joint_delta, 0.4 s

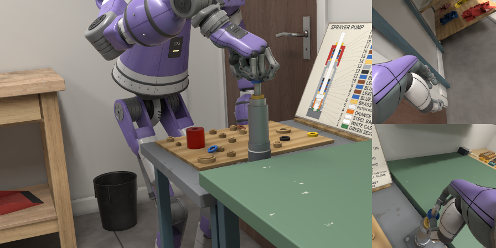R joints 83 41 -38 72 70 -69 8, 651 -247 969, -6 30 -95, 98 19 0, 11, tips 17 28 107, 17 65 108, 6 45 63, -11 43 56. L joints 17 30 -59 47 -91 -26 151, 197 277 435, 0 0 -100, -100 1 0, 34, tips 15 -22 124, 21 -72 125, 4 -71 126, -12 -72 122. Torso joints 430. Base. Camera 1365 -990 1121, -78 59 -22, 62 78 -7

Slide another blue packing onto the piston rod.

R479495502476518526477489t499504497i501493497m500500500r500500500 L500500500501501500499501t500500500i500501500m500500500r500500500 B500500500
